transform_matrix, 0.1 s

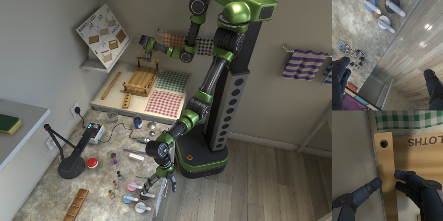R 376 -503 130, -5 -8 -100, 46 88 -9, 21, tips 0 -18 145, 12 19 146, -12 20 146. L 532 686 200, 33 34 -88, -94 6 -33, 126, tips 0 75 145, 12 -74 147, -12 -74 147. Base. Camera 603 1122 1219, -15 -67 -73, -98 22 0
right matrix: -0.887 0.460 -0.046 0.376 0.462 0.883 -0.082 -0.503 0.003 -0.094 -0.996 0.130; gripper: 0.021; thumb: 0.000 -0.018 0.145; index: 0.012 0.019 0.146; middle: -0.012 0.020 0.146
left matrix: 0.060 -0.941 0.334 0.532 -0.937 0.063 0.344 0.686 -0.344 -0.333 -0.878 0.200; gripper: 0.126; thumb: 0.000 0.075 0.145; index: 0.012 -0.074 0.147; middle: -0.012 -0.074 0.147
base: 0.000 0.000 0.000

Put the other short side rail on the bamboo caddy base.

right matrix: -0.888 0.457 -0.045 0.375 0.459 0.885 -0.080 -0.505 0.004 -0.092 -0.996 0.129; gripper: 0.006; thumb: 0.000 -0.004 0.139; index: 0.012 0.006 0.141; middle: -0.012 0.006 0.141
left matrix: 0.059 -0.941 0.333 0.532 -0.937 0.063 0.344 0.686 -0.344 -0.333 -0.878 0.200
